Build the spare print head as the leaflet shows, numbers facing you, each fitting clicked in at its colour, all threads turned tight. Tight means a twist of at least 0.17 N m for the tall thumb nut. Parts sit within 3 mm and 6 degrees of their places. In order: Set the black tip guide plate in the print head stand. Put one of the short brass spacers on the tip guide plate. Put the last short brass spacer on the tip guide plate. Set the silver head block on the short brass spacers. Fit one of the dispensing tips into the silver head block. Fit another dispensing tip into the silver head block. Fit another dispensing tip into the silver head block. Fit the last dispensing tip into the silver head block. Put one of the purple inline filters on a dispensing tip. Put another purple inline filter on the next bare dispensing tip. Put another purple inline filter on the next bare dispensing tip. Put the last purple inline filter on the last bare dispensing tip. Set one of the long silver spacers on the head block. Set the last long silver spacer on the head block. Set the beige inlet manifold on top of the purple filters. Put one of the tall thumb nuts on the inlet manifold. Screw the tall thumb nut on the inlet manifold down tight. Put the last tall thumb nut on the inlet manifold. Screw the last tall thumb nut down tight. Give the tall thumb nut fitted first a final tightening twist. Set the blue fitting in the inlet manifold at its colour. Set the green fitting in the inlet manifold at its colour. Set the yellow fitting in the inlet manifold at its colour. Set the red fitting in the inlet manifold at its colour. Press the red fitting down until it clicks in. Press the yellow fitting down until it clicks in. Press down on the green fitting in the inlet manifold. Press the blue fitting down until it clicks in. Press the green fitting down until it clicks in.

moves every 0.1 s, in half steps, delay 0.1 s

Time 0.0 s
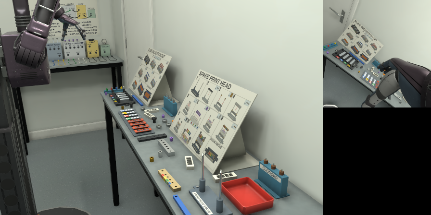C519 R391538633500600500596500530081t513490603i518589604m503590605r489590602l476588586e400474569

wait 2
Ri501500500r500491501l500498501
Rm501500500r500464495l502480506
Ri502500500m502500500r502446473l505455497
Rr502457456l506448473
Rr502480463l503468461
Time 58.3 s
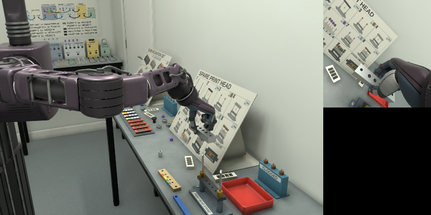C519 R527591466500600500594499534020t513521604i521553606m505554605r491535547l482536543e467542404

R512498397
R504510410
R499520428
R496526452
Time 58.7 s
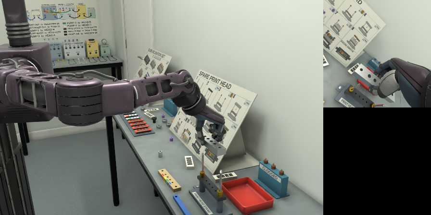C519 R530592446501600500594499534020t513521604i521553606m505554605r491535547l482536543e459542393

R497526473
R498520489
R497512497t504528490i496483494m500488495r500501500
hold
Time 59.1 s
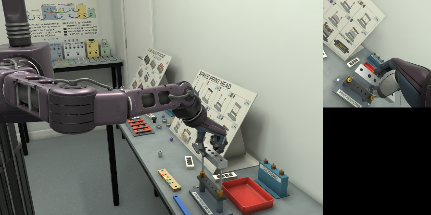C519 R530597441500600500594500533020t513521604i521553606m505554605r491535547l482536543e456545390

hold
R497496503
hold
hold
hold
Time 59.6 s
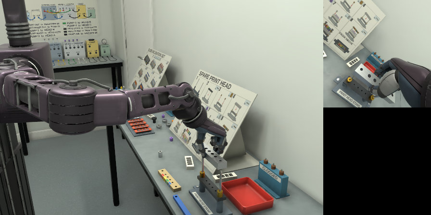C519 R530597441500600500594500533020t513521605i519554606m506554605r491536547l482536543e456545390

R497496503
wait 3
R501500504501500501500
R503504506504500502500
R503510506
R500514503
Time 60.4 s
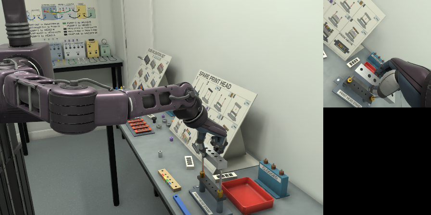C519 R530597441500600501594500533020t513521605i519554606m506554605r491536547l482536543e456545391

R499516501
R497514500
R497514500
R496514501
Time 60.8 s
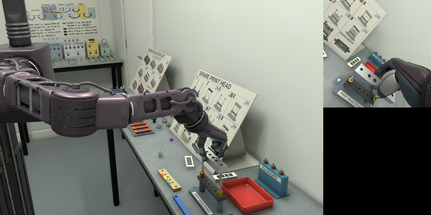C519 R530600441500600502594500533020t513521605i519554606m506554605r491536547l482536543e457547391

R497510503
hold
hold
hold
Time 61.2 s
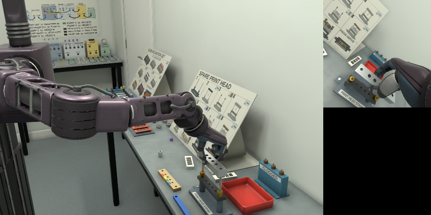C519 R530602441500600502594500533020t513521605i519554606m506554605r491536547l482536543e457548391

R499502501
R499510501
R499524501
R497534503
R496542501
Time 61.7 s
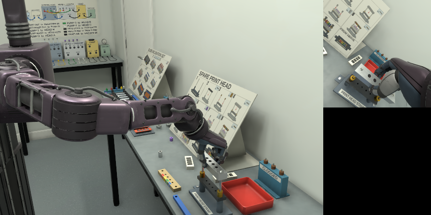C519 R531606441500600502594500533020t513521605i519554606m506554605r491536547l482536543e457549391

R497542503
R499536501
R499524501
hold
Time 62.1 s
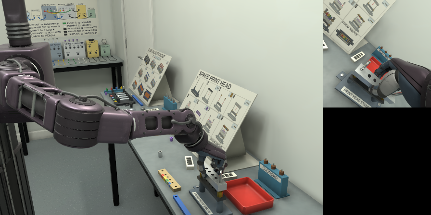C519 R530614441499600502594500533020t513521605i519554606m506554605r491536547l482536543e457553392

R497502503t503528489m499489496
hold
hold
hold
hold
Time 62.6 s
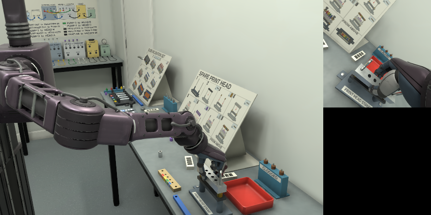C519 R530615441500600502594500533020t513521604i519554606m505554605r491536547l482536543e457554392

hold
R499500501
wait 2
R497502500t502521494i499487496m500491497
Rt501507499i500495499m500497499
Rt500499500i500501500m500501500
Rt500497500i499503500m500503500
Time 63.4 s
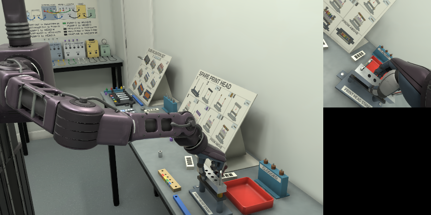C519 R530615441500600502594499533022t513520605i520554606m505555606r491536547l482536543e457554392

Rt500496500i499505500m500505500
R499500501t500492500i499512499m500510500r500500501l500499503
Rt500495500i500509499m500507500r500498505l501498504
Rt500498499i501505499r500499504l501497504
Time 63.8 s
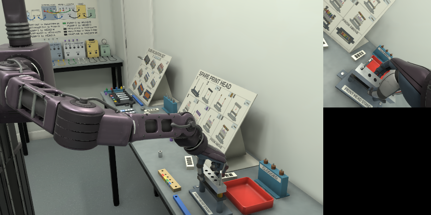C519 R530615441500600502594500533036t513514605i519563606m505562606r491536548l482535544e457554392

Rt500501500i501500500r500497504l500499504
Rr500498503
Ri500499500r500499503l500500502
hold
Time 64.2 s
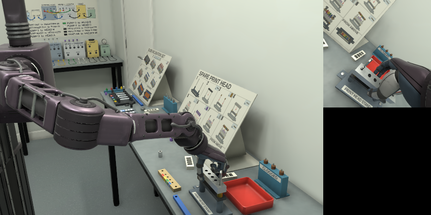C519 R530615441500600502594500533038t513514605i520565605m505564606r492533554l482533549e457554392

hold
Rr500501501l500500501
R497496503
R497480503
R499458501
R499432501e500464494
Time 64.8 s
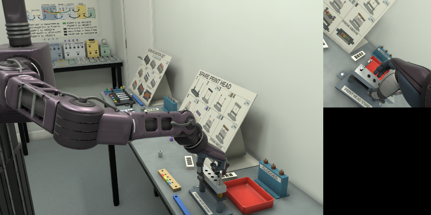C519 R530613441500600502594500533038t513514605i520564605m505564606r492534555l482533550e457553392

R498416504
R495416507
R492426515499502501500
R483436537499504501500
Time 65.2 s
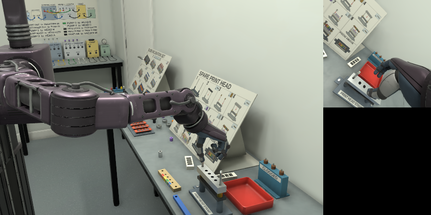C519 R530598442500600502594500533038t513514605i520564605m505564606r492534555l482533550e457547391

R473440563500506500500
R462444583499508499500
R458448596499508499500
R459456592499508501500
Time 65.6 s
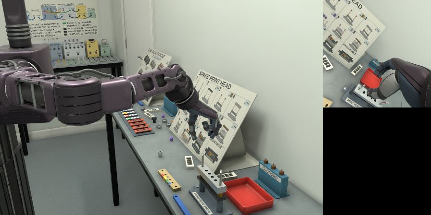C519 R524586456500600501596500528038t513514605i520564605m505564606r492534555l482533550e460540395

R463464580499508501500e529470541
R469472564
R477480549500504500500
R486490529
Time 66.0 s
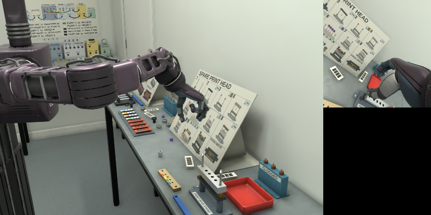C519 R518580468500600500597500525038t513514605i520564605m505564606r492534555l482533550e464536400

hold
hold
R499498501
hold
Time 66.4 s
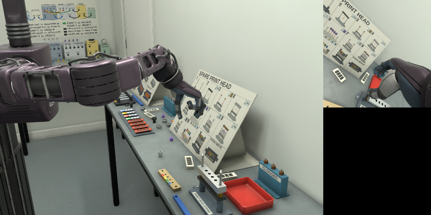C519 R517580470500600501597500524038t513514605i520564605m505564606r492534555l482533550e465535403

B501502503
B504508513
B509516528
B514524542
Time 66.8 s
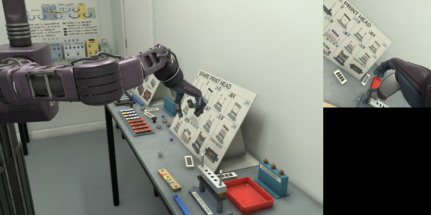C519 R518579475500600501596500526038t513514605i520564605m505564606r492534555l482533550e467535405

B518531554
B521537564
B522541571
B523543574
